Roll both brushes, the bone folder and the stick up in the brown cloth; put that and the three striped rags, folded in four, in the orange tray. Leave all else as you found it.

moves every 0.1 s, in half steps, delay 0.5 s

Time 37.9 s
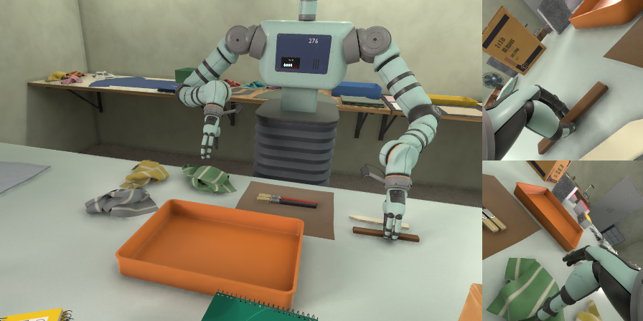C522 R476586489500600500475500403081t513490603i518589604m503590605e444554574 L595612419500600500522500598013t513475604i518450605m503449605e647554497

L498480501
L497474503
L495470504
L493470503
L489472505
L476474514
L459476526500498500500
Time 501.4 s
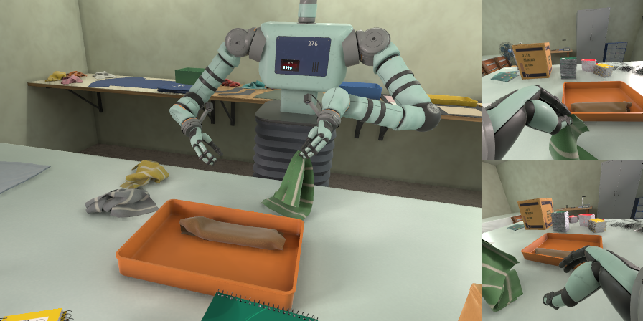C522 R481582470574564481475500403050t513508605i518570605m503571605e451562574 L542569449433573487487506599000t513464603i517454605m505454604e640551487

L507468506500518515500
L506472504499514513500
L504478505500510511500
L502484506500508506500
L502490504
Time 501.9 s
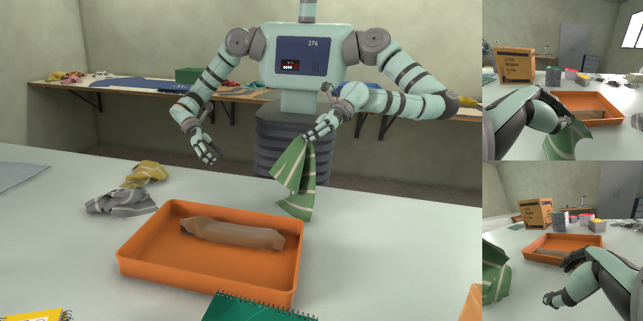C522 R482582470574564481475500403050t513508605i518570605m503571605e451562574 L543558452421561501506506600000t512464603i517454605m506454604e652541486

L501496502501502502500
L501498502
hold
hold
L501496502
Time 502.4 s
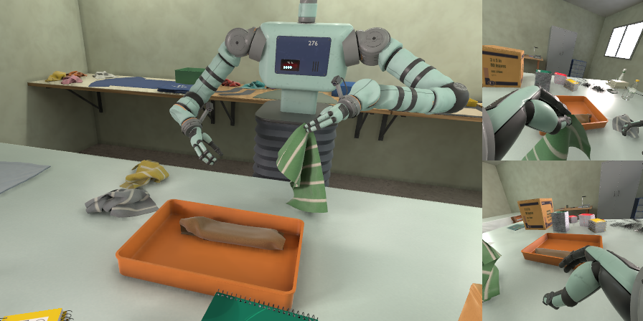C522 R482582470574564481475500403050t513508605i518570605m503571605e451562574 L544552454416553510516508598000t512464603i517454605m506454604e657536487

hold
hold
hold
hold
hold
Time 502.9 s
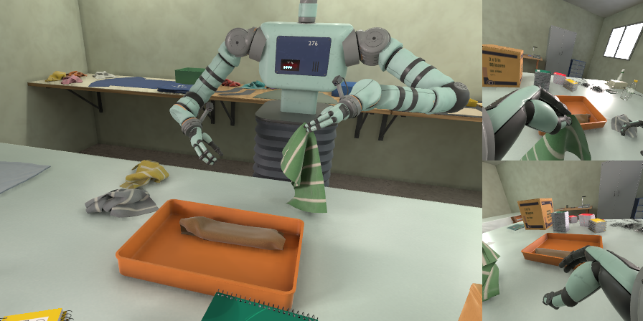C522 R482582470574564481475500403050t513508605i518570605m503571605e451562574 L544552454416553510517507598000t512464603i517454605m506453604e658535487

hold
hold
hold
hold
hold
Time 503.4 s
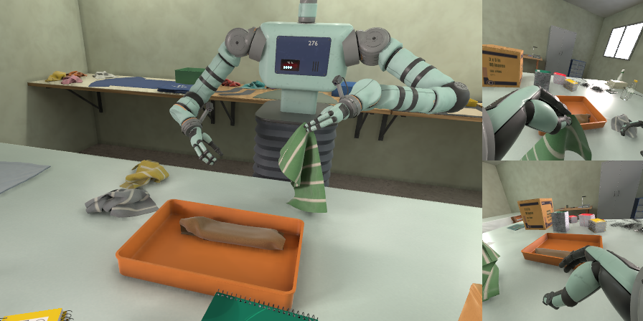C522 R482582470574564481475500403050t513508605i518570605m503571605e451562574 L544552454416553510517507598000t512464603i517454605m506453604e658535487

hold
hold
hold
hold
hold
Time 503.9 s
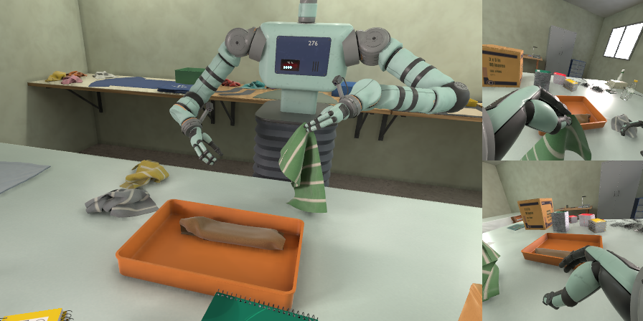C522 R482582470574564481475500403050t513508605i518570605m503571605e451562574 L544552454416553510517507598000t512464603i517454605m506453604e658535487

hold
hold
hold
hold
hold
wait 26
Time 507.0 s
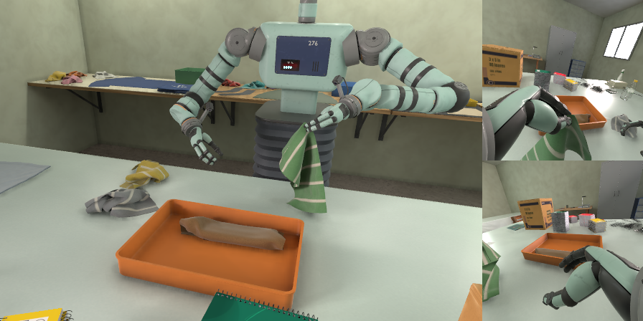C522 R482582470574564481475500403050t513508605i518570605m503571605e451562574 L544552454416553511517507598000t512464603i517454605m506453604e658535487

hold
hold
hold
hold
hold
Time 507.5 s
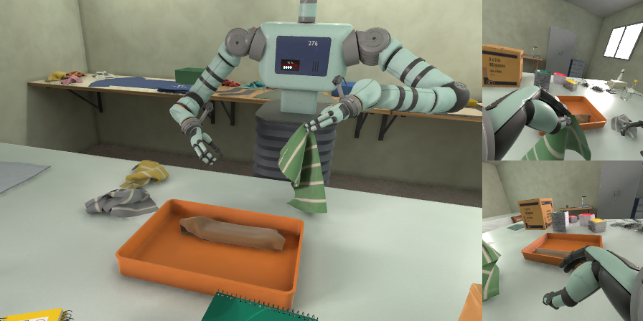C522 R482582470574564481475500403050t513508605i518570605m503571605e451562574 L544552454416553510517507598000t512464603i517454605m506453604e658535487

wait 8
R502498499500498500500t500503499i500498500m500497500 L502490504499504498500
R503498497500494500500t500509499i500494500 L502482504496508495500
R504498494501490502500t500501500i500498500m500498500 L502476504495512493500
R504498494501490502500t500499500 L500470506494516492500
R505498491501488502500t500498500 L501466508494520492500
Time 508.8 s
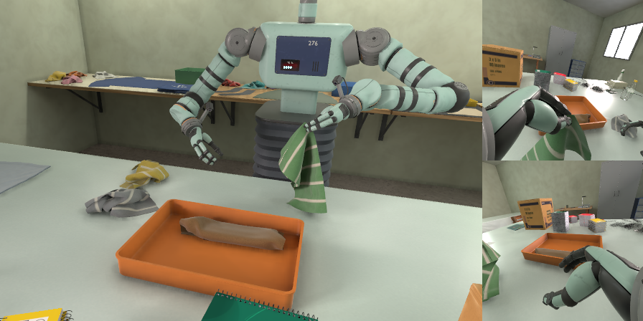C522 R482582470574564481475500403050t513508605i518570605m503571605e451562574 L544552454416553510517507598000t512464603i517454605m506453604e658535487

R505498491501488502500 L501464508494522492500
R507498491499488503500 L501466508492520490500
R507500491500486504500 L501470508492520490500
R505500491502486504500 L501476508492520492500e497440486
R504498490501490502500t500503500i500497500m500498500 L501482508493520494500e498444490
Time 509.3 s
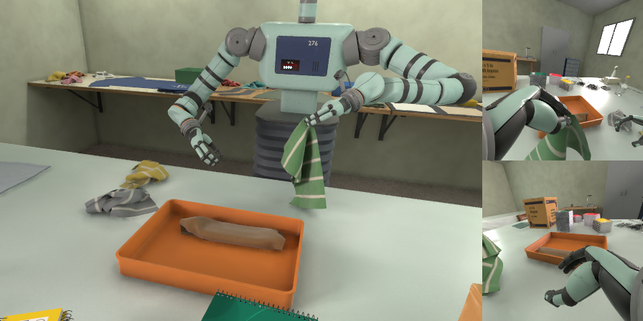C522 R482583468575565486481500402044t513511604i518567605m504568605e449561571 L544548454420557516526510596000t512464603i517454605m506453604e659527483

R505498491500490500500t500505500i500495500m500496500 L501488508491518495500e497454493
R506498493498490501500m500496500 L502492510492518497500
R507498495499490503500t500504500i500496500m500496500 L502494510492518497500
R508498492501490502500t500503500i500498500m500499500 L502494510490518496500
R505500491501490502500t501515497i500491498m500496499 L502494510490520496500
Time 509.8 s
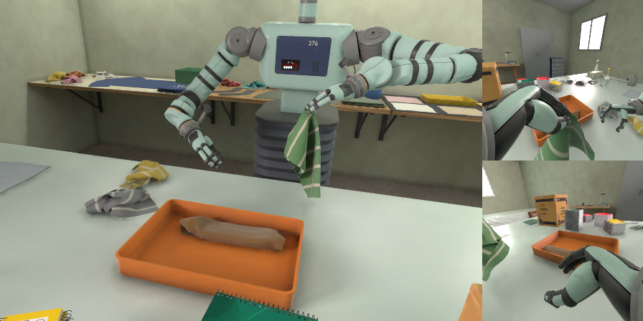C522 R484583465574567495494500400045t513511604i518568605m504568605e448560564 L545540457429565526544513589000t512464603i517455605m506453604e659510478

R506498493499490503500t500501500i500499500m500499500 L500494511490522497500
R506498493498492501500t501513497i499491498m500495499 L499494509490520497500
R506498493500492500500t499493501i500504501m500500501 L502494506488518496500e486464493
R506498493501490502500t499494501 L502494510488520496500
R508498492501490502500 L502496514488524496500
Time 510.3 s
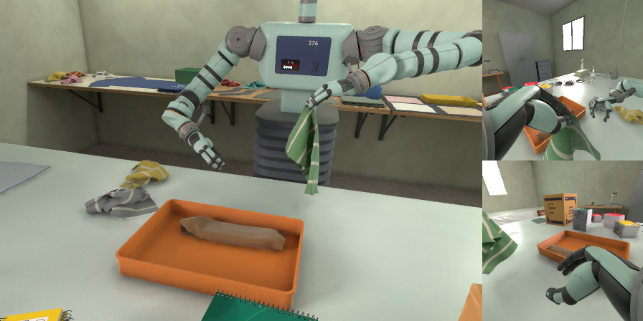C522 R485584463574567503503500400034t513516604i518562605m504564605e448559558 L546539459436570532560518578000t512464603i517454605m506453604e658498477

R510498492501490502500 L503494514487526499500
R508498492499490503500 L503494514487526499500
R506498493498490501500 L501494513487526499500
R506498493498490501500 L500494511485524500500
R508498492500490500500 L501496513485524500500
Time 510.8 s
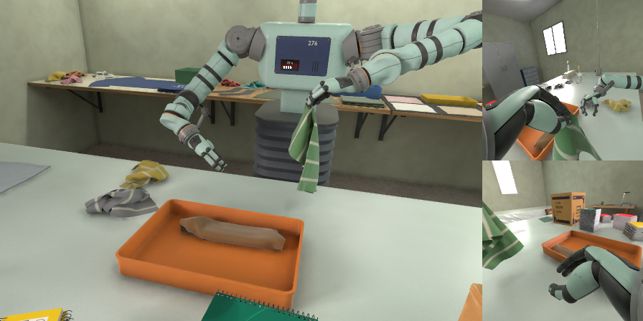C522 R487584461573568509513500401027t513521604i518559605m504561605e448558553 L546538460445575536574524563000t512464603i517454605m506453604e656490476

R508498492501490502500 L503496512487524499500
R506498493501492502500 L502496510487524499500
R506498493498492501500 L503496512487526499500
R506500493498490501500 L503496512487524499500
R508498492501490502500 L500494511485524500500
